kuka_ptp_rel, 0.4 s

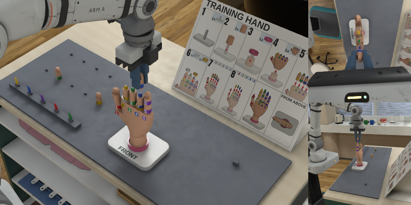R joints -6 7 102 0 71 83, 509 48 1140, 0 0 -100, 97 23 0, 17. Torso joints 486. Camera -10 -684 1906, 44 58 -68, 79 -61 0

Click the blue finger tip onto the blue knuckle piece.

PTP_REL {A1 0.02, A2 0.90, A3 2.44, A4 0.01, A5 -3.34, A6 -0.02}
GRIP(0.0)
